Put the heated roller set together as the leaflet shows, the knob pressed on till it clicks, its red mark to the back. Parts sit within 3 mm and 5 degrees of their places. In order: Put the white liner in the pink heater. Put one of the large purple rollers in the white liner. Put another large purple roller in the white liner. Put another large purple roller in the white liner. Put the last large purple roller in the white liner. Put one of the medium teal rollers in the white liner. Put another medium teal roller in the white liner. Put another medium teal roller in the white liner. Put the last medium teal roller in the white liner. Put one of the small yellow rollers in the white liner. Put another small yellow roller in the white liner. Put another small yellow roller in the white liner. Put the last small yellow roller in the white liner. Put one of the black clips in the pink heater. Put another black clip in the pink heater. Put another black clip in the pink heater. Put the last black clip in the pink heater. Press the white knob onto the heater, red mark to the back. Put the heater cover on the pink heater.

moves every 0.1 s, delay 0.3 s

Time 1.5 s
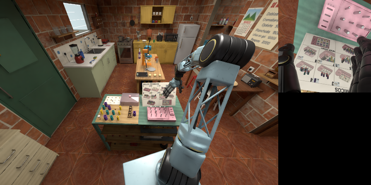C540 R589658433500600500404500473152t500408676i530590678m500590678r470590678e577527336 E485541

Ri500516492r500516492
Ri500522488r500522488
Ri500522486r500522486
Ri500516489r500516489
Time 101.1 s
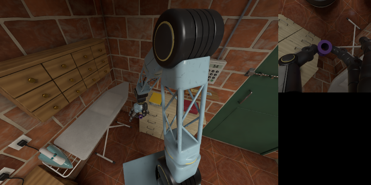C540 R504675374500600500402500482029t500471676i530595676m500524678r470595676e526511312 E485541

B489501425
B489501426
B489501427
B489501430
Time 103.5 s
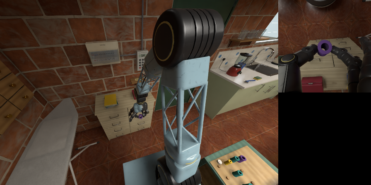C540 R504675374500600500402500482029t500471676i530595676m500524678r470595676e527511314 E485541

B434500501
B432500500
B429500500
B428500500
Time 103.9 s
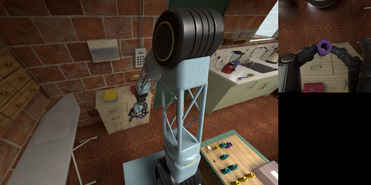C540 R504675374500600500402500482029t500471676i530595676m500524678r470595676e527511315 E485541

B428500500
B428500500
B429500501
B431500501
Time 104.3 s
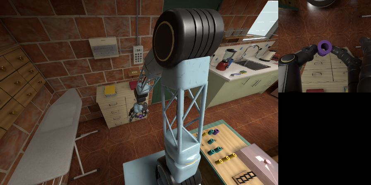C540 R504675374500600500402500482029t500471676i530595676m500524678r470595676e526511316 E485541

B434500500
B437500500
B440500500
B444500500
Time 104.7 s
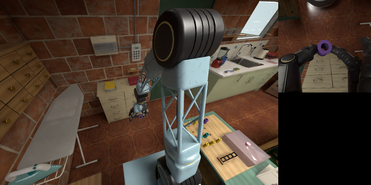C540 R504675374500600500402500482029t500471676i530595676m500524678r470595676e526511315 E485541

B449500500
B454500500
B460500500
B466500500
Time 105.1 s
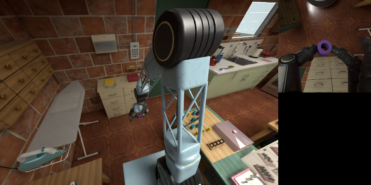C540 R504675374500600500402500482029t500471676i530595676m500524678r470595676e527511314 E485541

B472500501
B479500501
B486500500
B493500499
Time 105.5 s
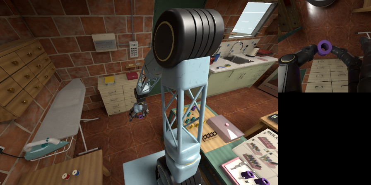C540 R504675374500600500402500482029t500471676i530595676m500524678r470595676e527511313 E485541

B498500497
B499500492
B498500485
B497500477
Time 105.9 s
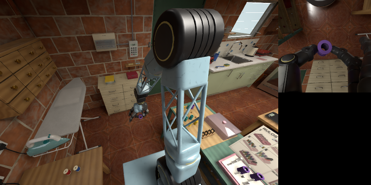C540 R504675374500600500402500482029t500471676i530595676m500524678r470595676e527511312 E485541

B496500470
R501500500 B495500463
B494500456
B492500450
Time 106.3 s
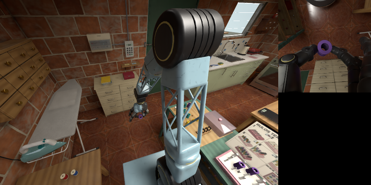C540 R504675374500600500402500482029t500471676i530595676m500524678r470595676e527511311 E485541

B491501445
R501499500 B491501440
B491501436
B490501432
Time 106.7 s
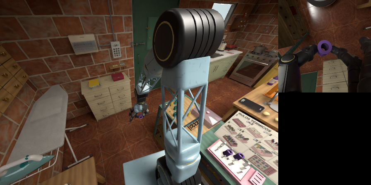C540 R504675374500600500402500482029t500471676i530595676m500524678r470595676e526511311 E485541

B489501428
B488501425
B488501424
B488501423
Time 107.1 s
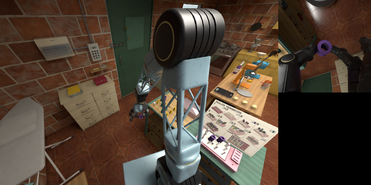C540 R504675374500600500402500482029t500471676i530595676m500524678r470595676e526511311 E485541

B488501422
B488501422
B489501423
B489501425
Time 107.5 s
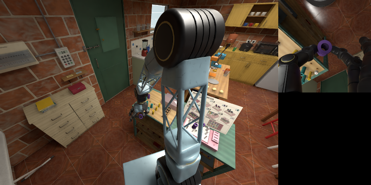C540 R504675374500600500402500482029t500471676i530595676m500524678r470595676e526511311 E485541

B489501428
B489501432
B490501435
B491501439
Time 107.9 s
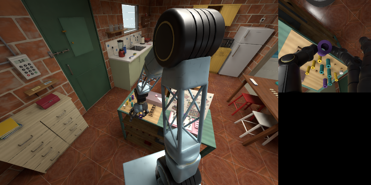C540 R504675374500600500402500482029t500471676i530595676m500524678r470595676e526511311 E485541

B492501444
B493501450
B494501457
B494501463
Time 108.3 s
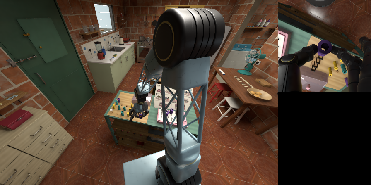C540 R504675374500600500402500482029t500471676i530595676m500524678r470595676e526511311 E485541

R499500500 B495501469
B497501477
B498501484
R499500500 B499501491
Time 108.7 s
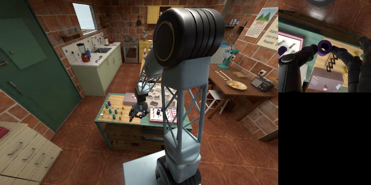C540 R504675374500600500402500482029t500471676i530595676m500524678r470595677e527511311 E485541

hold
hold
hold
hold
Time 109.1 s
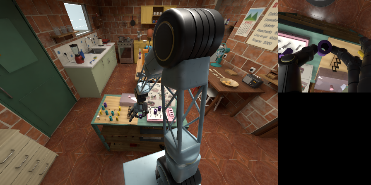C540 R504675374500600500402500482029t500471676i530595676m500524678r470595677e527511311 E485541

R498501502497500500500 B500500500
R495502505494499500500
R493504510491498500500
R491505511488498499500
R488506513486497499500
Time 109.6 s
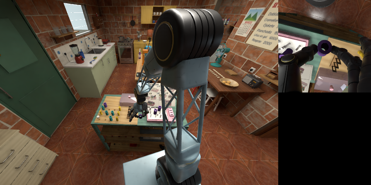C540 R503675374500600498402500482029t500471676i530595676m500524678r470595677e527511313 E485541

R487508515484497499500t500507498m500487495
R487510516484497499500t500508498m500485495
R487512516484496499500t500510497m500484494
R487514515483496498500t500512497m500482494
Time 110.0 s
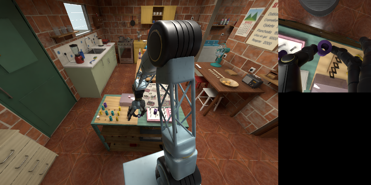C540 R499677378501598482402497479029t500471676i530595676m500524678r470595677e524517325 E485541

R487517515483497498500t500513496m500480492
R487522515484497498500t500514496
R487526513486496498500m500480492
R488531511488496498500
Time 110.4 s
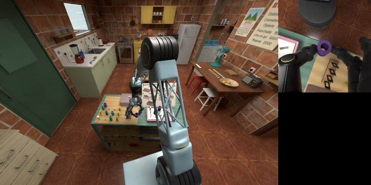C540 R494682384506590458404494474028t500471676i530595676m500523677r470595677e519530345 E485541

R491534509489497499500t500512496m500482493
R494534507492498499500t500511497i500499500m500484494
R497532505496499499500t500507498m500490497r500499500e489533519
R498526501498500500500t500506498m500491497e491523512
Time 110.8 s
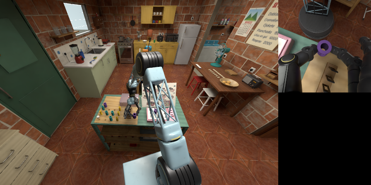C540 R488692390511579440405491470028t500471676i530595676m500522677r470595677e513550364 E485541

R499519500e496514508
R500510501r500501500
hold
Ri500501500
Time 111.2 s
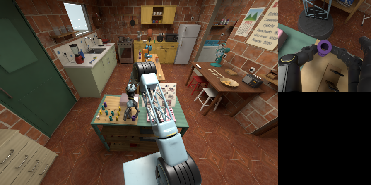C540 R486706392514573433405489469029t500471676i530594677m500523677r470594677e509565373 E485541

hold
hold
R500501499
R500503499500500499500
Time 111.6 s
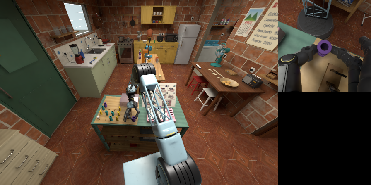C540 R486709392513573433405489470029t500471676i530594676m500523677r470595677e508567374 E485541

R500504500
R500504500500499499500
R500504499500499499500
R500503499500500499500
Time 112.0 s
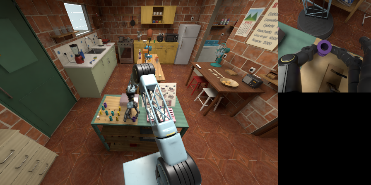C540 R486710392514573433405490470029t500471676i530595676m500523677r470595677e508567374 E485541

R500502500500500499500
R500502500t500508498m500489497
Rt500509498m500487496
Rt500511497m500485495
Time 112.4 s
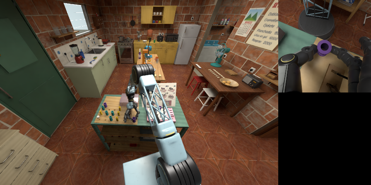C540 R486711392515573433405491469029t500471676i530595676m500523677r470595677e507569375 E485541

R500500500t500512497m500483494
hold
hold
hold
R500500500
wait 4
Rt500506498m500490497
Rt500501500m500499500
Rt500499500m500501500
hold
Rt500499500m500501500
Rt500499500
Rt500495500m500504500
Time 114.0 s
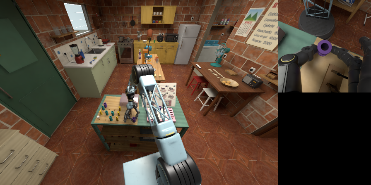C540 R486711392516573433405491469031t500470676i530595676m500525678r470595677e506569375 E485541

Rt500493499i500515492m500507500r500515492
Rt500495499i500519489r500520488
Rt500499500i500519489r500521487
R500496500i500516489r500516489
R500490500i500511491r500511492
R500482499503500501500i500507494
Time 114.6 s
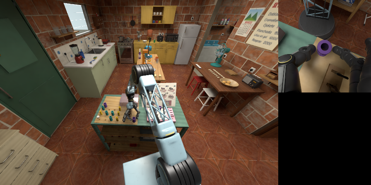C540 R486711392516573433405491469044t500464676i530610669m500532678r470610668e506569375 E485541

R501475498507499502500i500505496r500503497
R501474497511498504500
R501480497513497505500
R501488498513498505500
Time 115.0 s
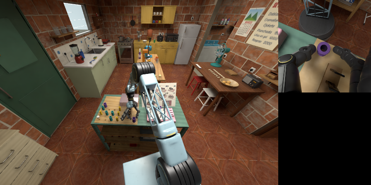C540 R486705391515575435405491468044t500465676i530621660m500532678r470623659e508565372 E485541

R501493499511499504500
R501496499509499503500
R501498499507499502500
R501498499505499502500
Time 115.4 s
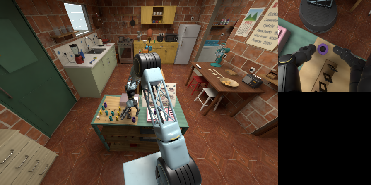C540 R486698391511586451407491464044t500465676i530623658m500532678r470624657e511549362 E485541

R501499499504499502500
R501499500504499502500
R500499499504499502500
R500499499504499502500
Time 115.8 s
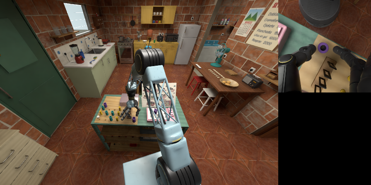C540 R487697391509591460408492462044t500465676i530623658m500532678r470624657e513543357 E485541

R501500499504499502500
R501500500505500502500
R501499499505500502500
R501499498507499503500
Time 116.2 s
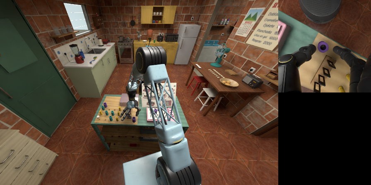C540 R487697391507593465409491460044t500465676i530623658m500532678r470624657e514540354 E485541

R501499498509498504500
R501499498510498505500
R501500498509498505500
R501500499507499504500
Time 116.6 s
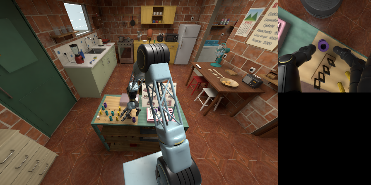C540 R487697390503597474410492458044t500465676i530623658m500532678r470624657e516536351 E485541

R501500499506499503500
R500500499505499502500
R501500499505499502500
R501503499505499503500
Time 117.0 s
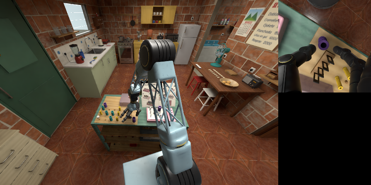C540 R487697390497599486411491455044t500465676i530623658m500532678r470624657e519531346 E485541

R501508499505500503500
R500508499504500502500
hold
R500501500
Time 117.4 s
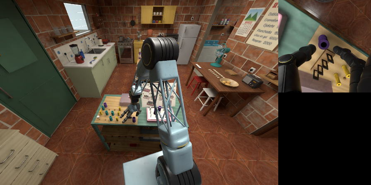C540 R488698390494600494412491453044t500465676i530623658m500532678r470624657e521529344 E485541

hold
hold
R500505500
R500510500
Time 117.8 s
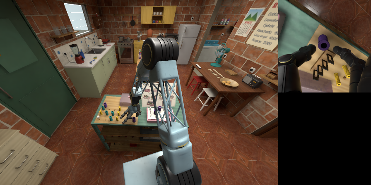C540 R487700390492600496412491453044t500465676i530623658m500532678r470624657e521530345 E485541

R500512500
R500512500
R500511500
R500509500
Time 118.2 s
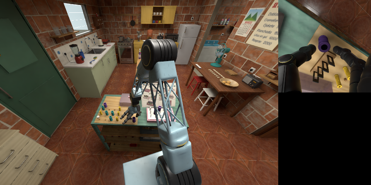C540 R487703390493600496412491453044t500465676i530623658m500532678r470624657e521531346 E485541

R500505500
hold
hold
Rt500502500m500499501
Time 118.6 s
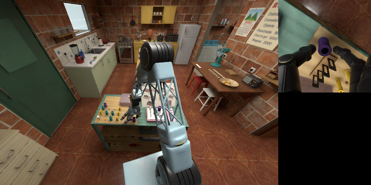C540 R488708390493600496412491453044t500465676i530623658m500532678r470624657e520534350 E485541

Rt500505500m500496501
Rt500505500m500492500
Rt500505500m500494500
Rt500505500m500494500
Rt500502500m500499500
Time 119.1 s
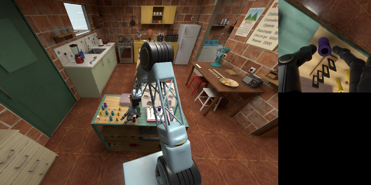C540 R487708390492600496412491453039t500468676i530623658m500530678r470624657e519534350 E485541

Rt500506498i500500499m500490497r500498502
Rt500511496i500496503m500481493r500493506
R500499500t500516494i500493506m500475490r500493506
R500492500i500493505r500492506e499495494
R500483500t500516495i500495504m500476491r500492506e501490488
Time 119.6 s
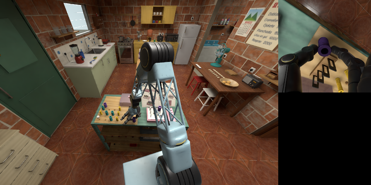C540 R487708390492600496412491453030t500472676i530623659m500525678r470624657e520534350 E485541

R502473501i500495503r500492506e507484481
R505467503i500493504r500492505e511481477
R512464508r500492505e515481478
R520466513i500493504r500492505e519484482
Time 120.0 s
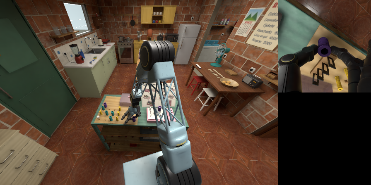C540 R487704390492600496412491453027t500473675i530613667m500524678r470615665e520532347 E485541

R530474520i500492504r500492505e521490490
R536482524e521496498
R539488526i500495503e520500503
R540490527i500495502r500499500
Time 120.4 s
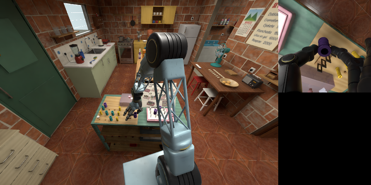C540 R493689393492600496412492453027t500473675i530605671m500524678r470605671e526524338 E485541

R540491526
R540491526r500499500
R538492526r500497501
R536492525
